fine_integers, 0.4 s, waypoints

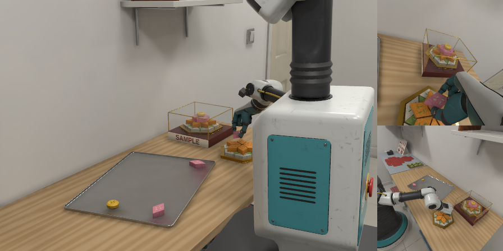R 417 -745 83, 15 21 -97, 80 -59 0, 16, tips 15 26 125, 15 69 126, 6 44 67, -10 41 59, -21 40 54. Base. Camera -117 653 610, 45 -84 -32, -88 -47 -2
41673,-74548,8319,-26823,-13555,-3520,1585,1537,2575,12466,1548,6947,12560,626,4372,6681,-995,4144,5885,-2130,4037,5365,0,0,0

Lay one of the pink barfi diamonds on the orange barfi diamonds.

41552,-74309,6954,-26835,-13540,-3506,161,1586,3115,12298,1619,6244,12433,623,4373,6673,-1005,4156,5870,-2093,4032,5359,-2,-20,0
